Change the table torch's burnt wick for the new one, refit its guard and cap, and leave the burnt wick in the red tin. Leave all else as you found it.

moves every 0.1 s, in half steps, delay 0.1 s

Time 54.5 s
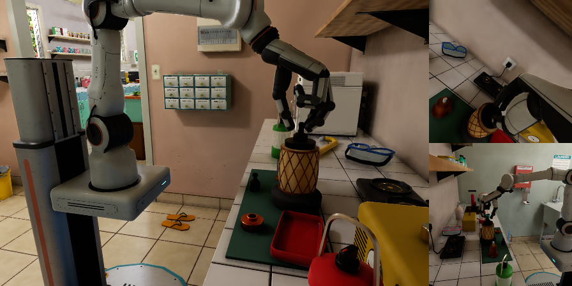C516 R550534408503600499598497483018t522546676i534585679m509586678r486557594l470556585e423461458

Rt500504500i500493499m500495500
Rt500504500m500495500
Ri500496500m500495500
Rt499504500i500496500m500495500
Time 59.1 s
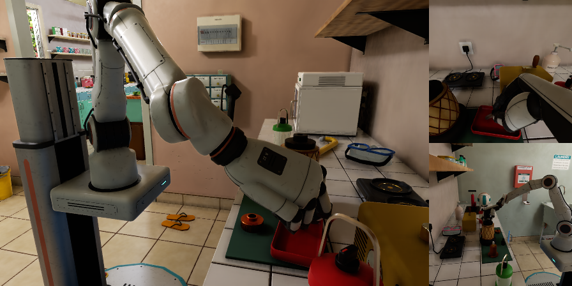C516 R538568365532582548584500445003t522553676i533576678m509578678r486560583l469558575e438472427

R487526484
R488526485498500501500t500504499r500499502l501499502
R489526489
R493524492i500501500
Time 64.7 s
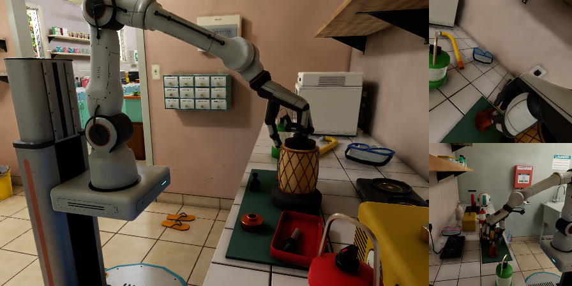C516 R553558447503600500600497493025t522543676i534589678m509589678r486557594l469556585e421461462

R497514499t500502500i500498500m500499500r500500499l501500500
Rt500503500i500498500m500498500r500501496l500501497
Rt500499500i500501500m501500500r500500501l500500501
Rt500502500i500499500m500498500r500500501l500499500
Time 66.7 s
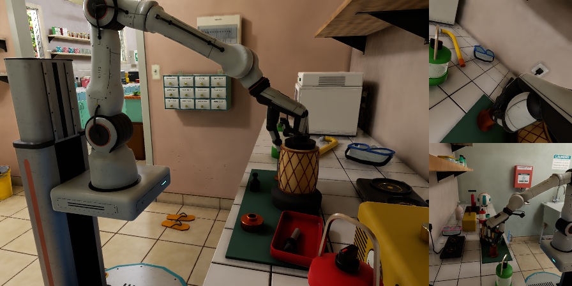C516 R553562447503600500600497493003t522553676i533576677m509579678r486557588l470556580e422461461

hold
R500486500
R500470500
R497454499
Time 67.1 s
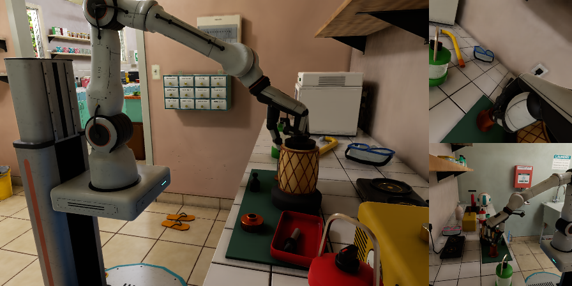C516 R553560447503600500600497493003t522553676i533576677m509579678r486558586l469557578e422461461

R497442499
R497438499
R499438498500498500500
R497436493500496500500
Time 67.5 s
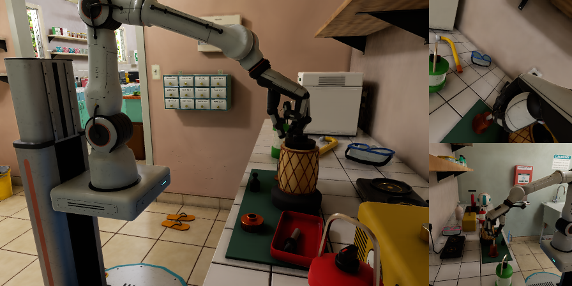C516 R553548447504600500600496493003t522553676i533576677m509578678r486558586l469557578e419461462

R495432482500494500500
R494426464500488500500
R495422444501484502500r500501499
R495424431501482502500t499504499m499496498r500501498l501500499
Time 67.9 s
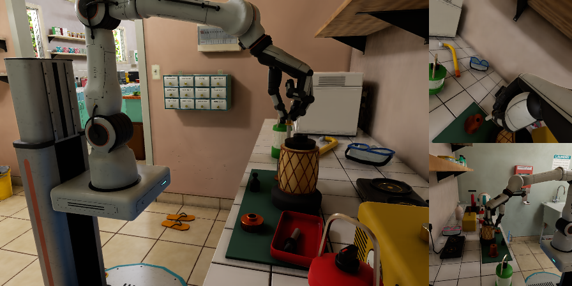C516 R553532441504600500600496500003t522553676i533576677m509578678r486558586l469557578e417461462

R493428426500480500500t499505499r500501498l501500498
R490434420500478500500r500501498
R493438415501478502500r500501498l500501499
R492450413501480502500l500501499
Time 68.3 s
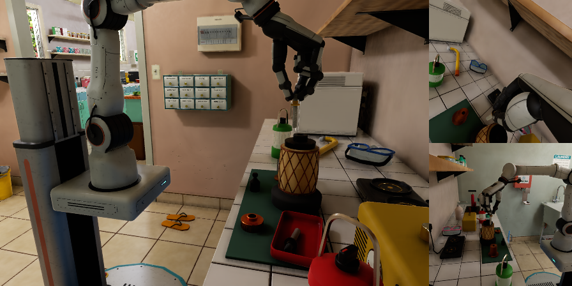C516 R551517425504600501599496516003t522553677i533576677m508578678r486559584l470557576e422461459

R493464417500484500500
R494490434500490500500
R494512457499494503500
R496518480499496503500
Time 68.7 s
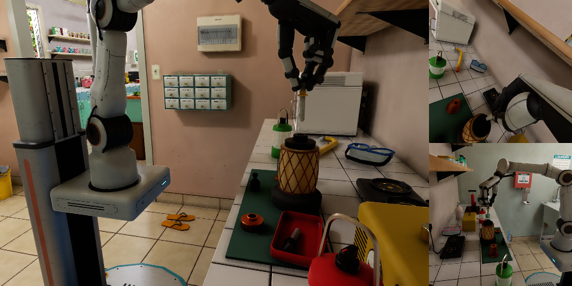C516 R550511409504600502596496526003t522553677i533576677m508578678r486559583l469558575e431463452

R498512494t499503499
R498510501t499502499m500497499r500500501l501499501
R499508503
Rt499503499i501500500r500500501l501499502
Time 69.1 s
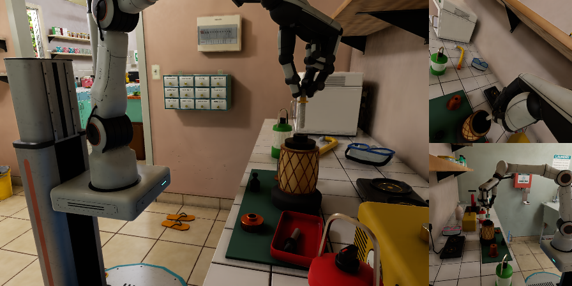C516 R550514407503600501596497528003t521553677i533576677m508578678r486559584l470558576e433463450

Rr500500501
hold
hold
R498506501
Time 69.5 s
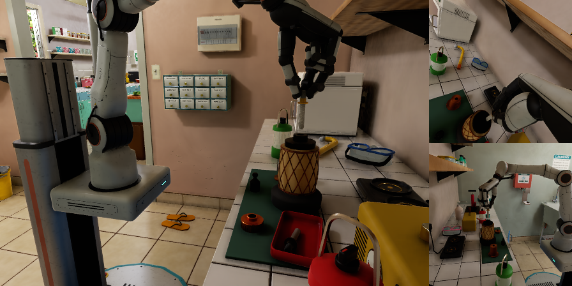C516 R550515407503600501596497528003t521553676i534576677m509578678r486559585l470557577e432463450

R496512501
R497514503
R498514501
R498514501
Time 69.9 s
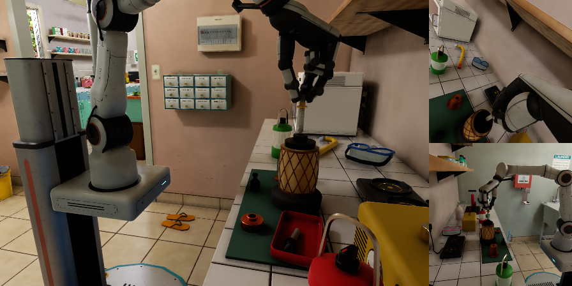C516 R550517408503600501596497528003t521553676i534576677m509578678r486559585l470557577e432463451

R498514501
R498512501
R498510501
R498506501
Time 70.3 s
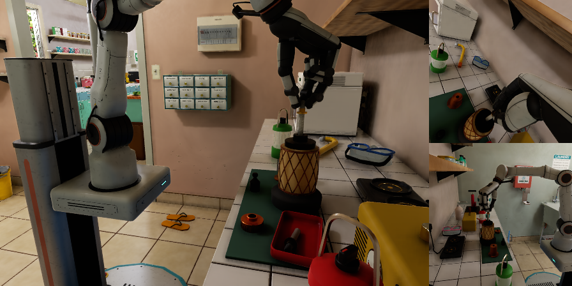C516 R550521408503600501596497528003t521553676i534576677m509578678r486559585l470557577e432463451

hold
hold
hold
R497508499
R497518499
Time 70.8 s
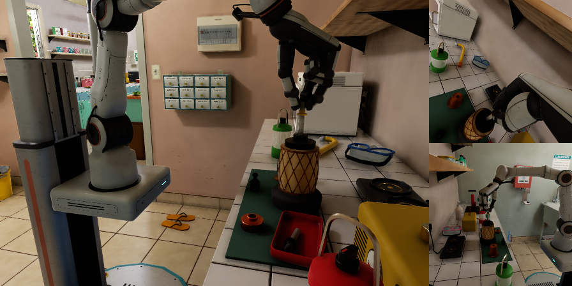C516 R550521408503600501596497528003t521553676i534576677m509578678r486559585l470557577e432463451

R497528499
R497534499
R497536499
R497532499
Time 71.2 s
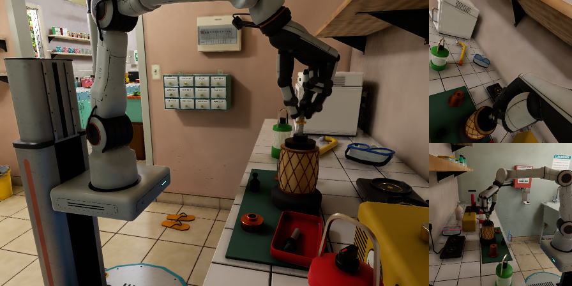C516 R550526407503600501596497528003t521553676i534576677m509578678r486559585l470557577e432463451

R497522499
R498514501
R498508501
hold
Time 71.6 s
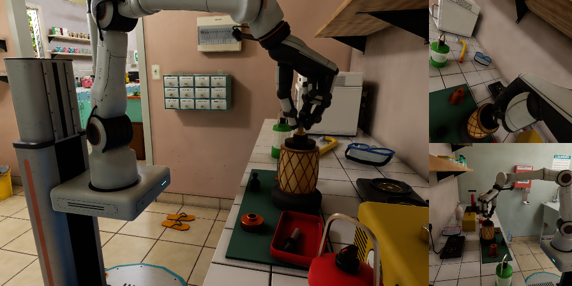C516 R550533407503600501596497528003t521553676i534576677m509578678r486559585l470557577e432463451

hold
Rt499501500m500499499
Rt500499500m500499500
Ri500501500m500501500
Rt500498500i500502500m500502500
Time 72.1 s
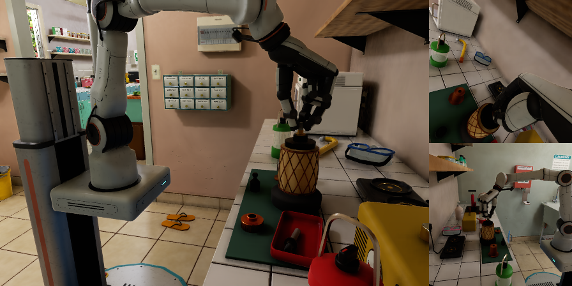C516 R550533407503600501596497528004t521552677i534576677m509579678r486559585l470557577e432463451

Rt500498500i500503500m500503500
Rt500497500i500504500m500503500
Rt500495500i500508500m500507500r500500503l500499502
Ri500508501r500498504
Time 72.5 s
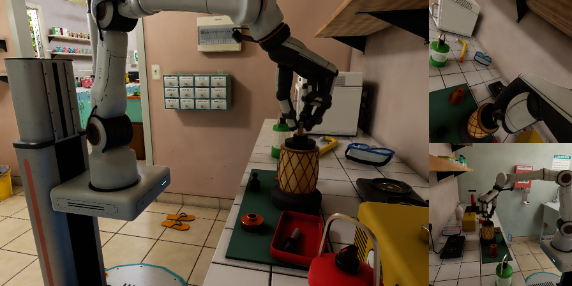C516 R550534407503600501596497528009t521550677i534579677m509582678r486559585l470557577e432463451

Rr500497505l500499502
Rr500498504l500500502
R498490501t500495500i500505500m500504500l500500502
R498476501t500490500i500510500m500510500r500500502l501500502
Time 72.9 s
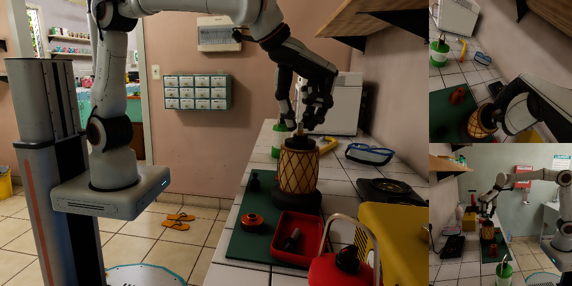C516 R550534407503600501596497528020t521546676i534587678m509587678r486556591l469556580e432463451

R496460500t500485500i500515500m500514500r500501502l501500502
R492446497500498500500t500486500i500514500m500514500l500500503
R482436486500494500500l500500502
R462432470500488500500l500499502
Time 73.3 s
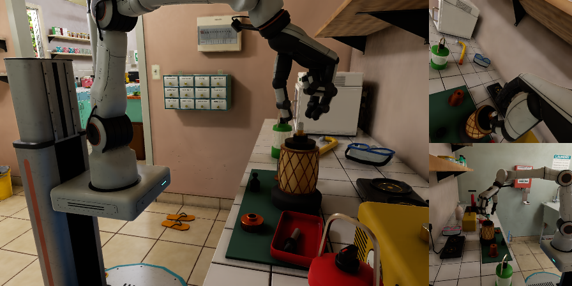C516 R549526407504600501596496528050t521531677i534602678m509602678r486557593l470556583e432463451

R443438453500482500500
R429452440499478503500
R426480437500476504500
R426514437500474504500
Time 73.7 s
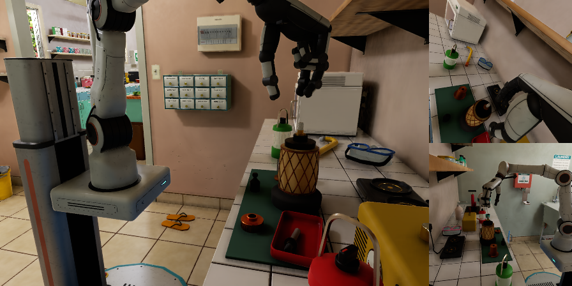C516 R539513398504600500592496540057t521527676i534606678m509606678r486557594l469555585e431464448

R433548443500474504500
R447576456500472504500
R460594468500470504500
R472604477500472504500
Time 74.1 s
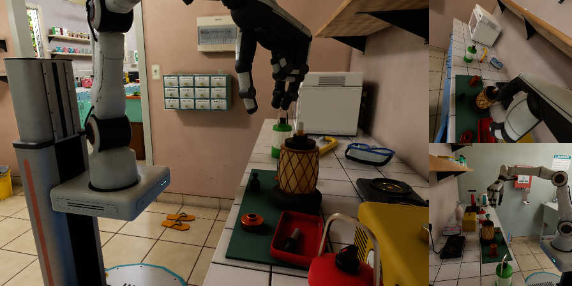C516 R525521386503600500582497558057t521527677i534606678m509606678r486557594l469555585e432465441

R480608482500474504500
R485606489500474504500
R489604494499476503500
R494602496499478503500
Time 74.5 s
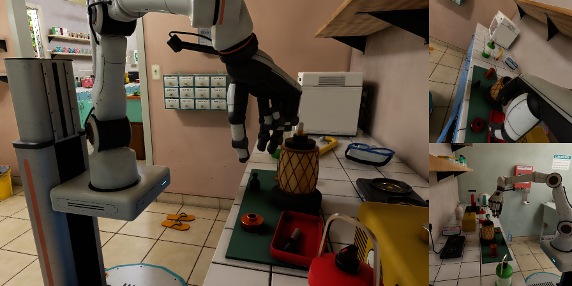C516 R520544381501600501568499573057t521527677i534606678m509606678r486557594l469555585e437468434

R496590500499482503500
R497570499498488501500
R496542501500494500500
R496524501500496500500
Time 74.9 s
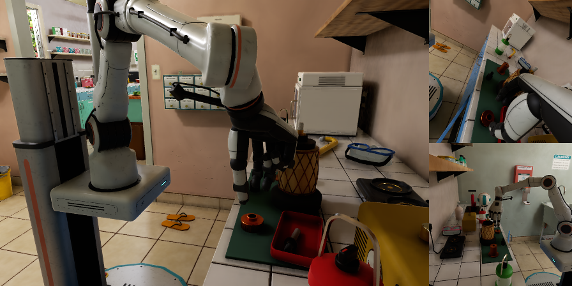C516 R519564381500600500557500582057t521527677i534606678m509606678r486557594l469555585e442472428

R498512501
R498506501
R499504503
hold
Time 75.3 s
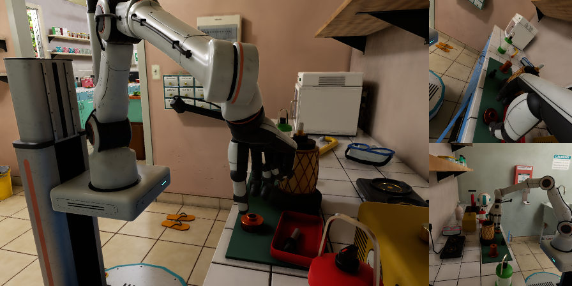C516 R519569381500600500556500583057t521527677i534606678m509606678r486557594l469555585e443473427

R498498501
hold
hold
R500508500t500503500i500499500m500499500
R500518500t501508499i500496499m500496499r499500498l501501498
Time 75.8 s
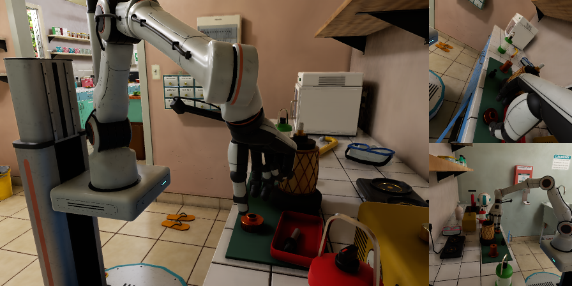C516 R519569381500600500556500583057t521527677i534606678m509606678r486557594l469555585e443473427

R500528500t500503500i500498500m500498500r499500500l501500500
R500530500t500498500r500500501
R500532500l500500501
R499528503
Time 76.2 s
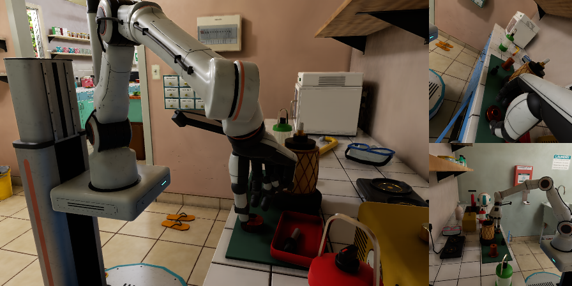C516 R519575380500600500556500583051t522531676i534603678m509604678r486557593l470555584e444475426

R498524501
R498518501
R498510501
hold
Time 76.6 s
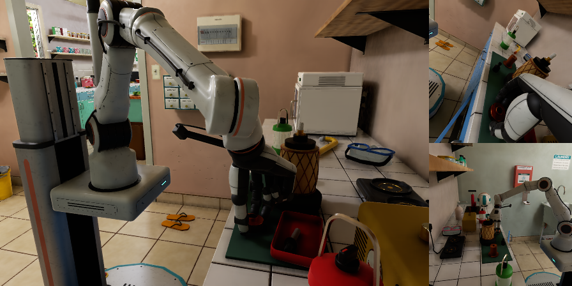C516 R519581380500600500556500583054t521529676i534603678m509604678r486557594l470555585e445476424

hold
Rt500502500i500497500m500497500
Rt500505500i500495500m500495500
Ri500495500m500495500
Rt500504500i500495500m500495500
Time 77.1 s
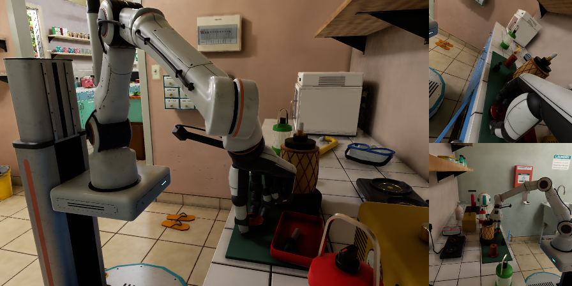C516 R519581380500600500556500583047t521532676i534600678m509600678r486557594l470555585e445476424

Rt500503500i500495500m500495500
Rt500499500i500499500m500499500
Rt500506499i499498499m500498499r500500499l501500499
Rt501513498i499495499m500495498r500500496l501500496
Rt501518496i499492498m500492497
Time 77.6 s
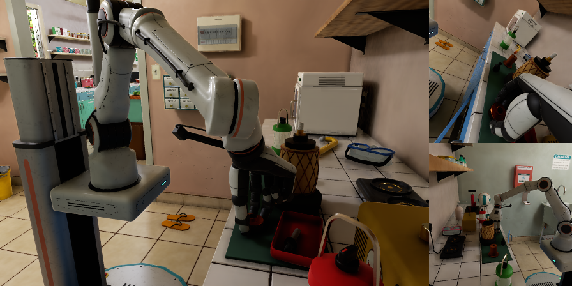C516 R519581380500600500556500583044t521532677i534597678m509597678r486557594l470555585e445476424

Rr500500496l501501496
Rt501516496i499490498m500491497r500500496l501501496
Rr500500496
Rr500501496l500501497
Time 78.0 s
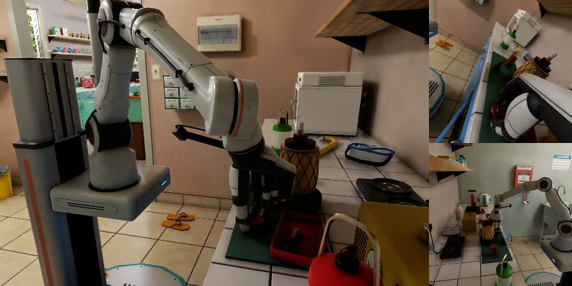C516 R519581380500600500556500583039t521536676i534596678m509596678r486557588l470556579e445476424

R499496503r499501496l500501497
R499484503
R498470501t502516497r499501496l500501497
R498448501500498500500
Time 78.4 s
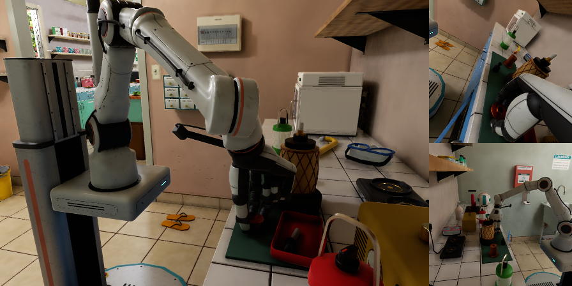C516 R519580380500600500556500583039t521536676i534595678m509596678r486558584l470558576e445476424

R500428504500496500500
R505412507500492500500r500502498l500501499
R509402512502488499500
R515400516502486499500
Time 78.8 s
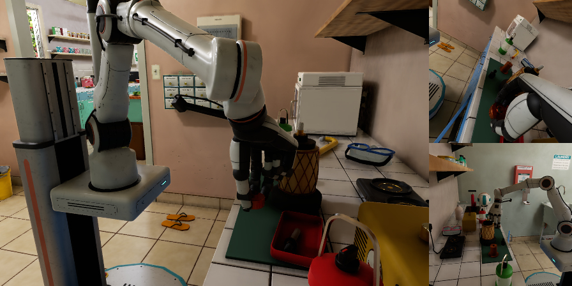C516 R520565381501600500553500585039t521535676i534595678m509596678r486559580l469559573e443473427

R521400522503486501500
R530404527503486501500
R536408533503486501500
R543416539503484501500
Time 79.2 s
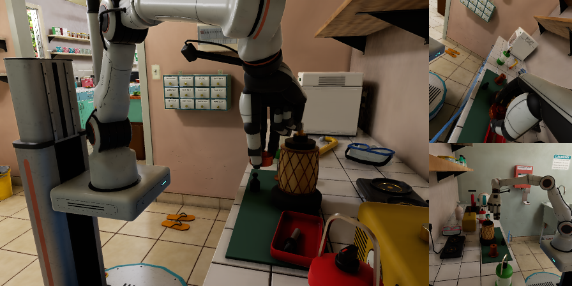C516 R525543385501600501544498590039t521535676i534595678m509596678r486560580l469559573e445473429

R547422544502484499500
R556430551502486499500
R560440556502486499500
R566460560504486499500
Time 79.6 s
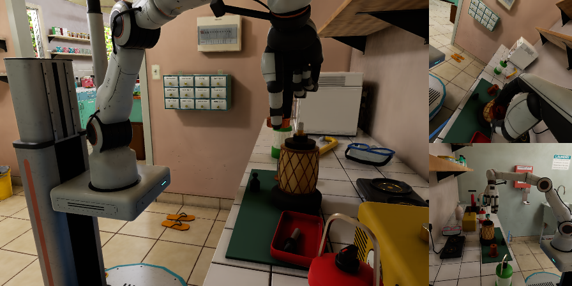C516 R535526394501600502533497594039t521535676i534595678m509596678r486560580l469559573e452477429

R566478558504490499500
R550504545502492499500
R528522528
R511522513501498497500
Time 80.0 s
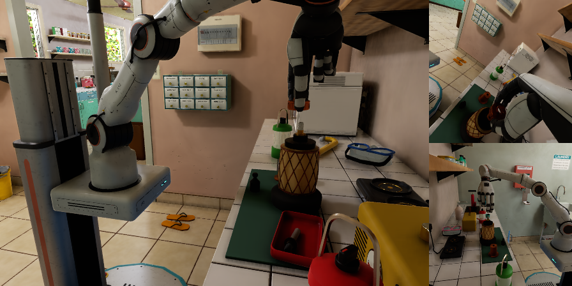C516 R549521406501600504525496597039t521535676i534595678m509596678r486560580l469559573e463484428

R501512504
R498508501
R498506501
hold
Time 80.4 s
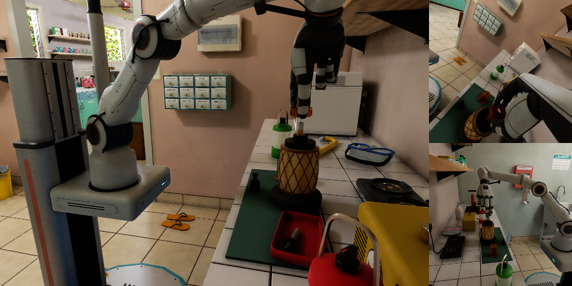C516 R550525407502600504524496597039t521535676i534595678m509596678r486560580l469559573e463483429

hold
hold
R499510498
R501522497
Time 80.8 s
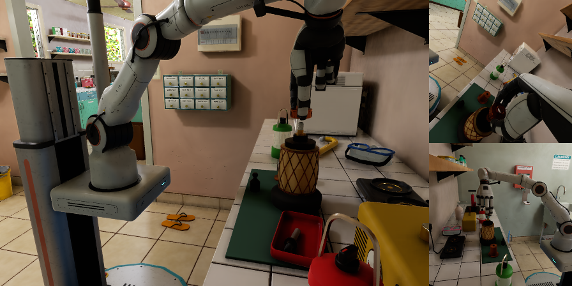C516 R550525407502600504524496597039t521535676i534595678m509596678r486560580l469559573e463483429

R501526497
R499524498
R497524499
R496524501
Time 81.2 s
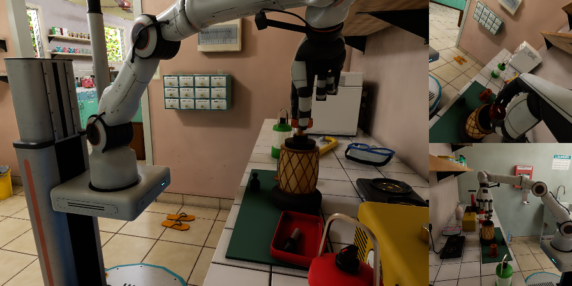C516 R551532407502600504524495597039t521535676i534595678m509596678r486560580l469559573e463483429

R498520501
R498516501
R498514501t503517497r500501499
R498512501
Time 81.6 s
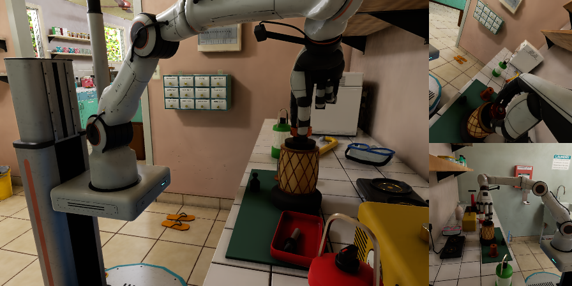C516 R551537407502600504524495597039t521535676i534595678m509596678r486560580l469559573e462482430

hold
hold
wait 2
R497500499500518500500t502518495
R497500499500540500500t502519495i498490497m500491497
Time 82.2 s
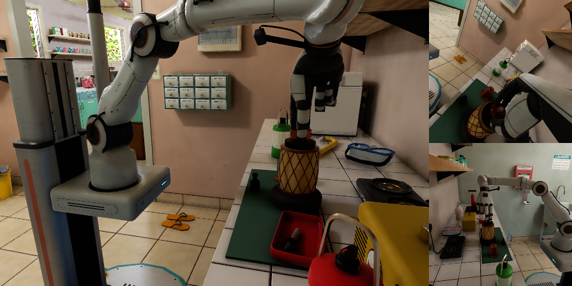C516 R551538407502600504524495597039t522536677i534595678m509596678r486561579l469559572e462482430

R496500500499558498500
R496500500499570498500
R496498500499574498500
R496498500499576496500
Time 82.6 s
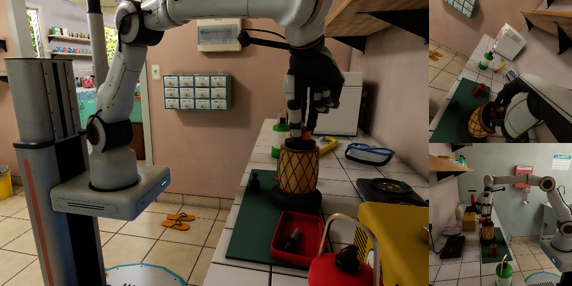C516 R551538407502600504560496580038t522536676i534595678m509596678r486561579l469559572e450473436

R496498501499576496500
R496498501499574496500
R496498501497570497500
R496498501497564497500
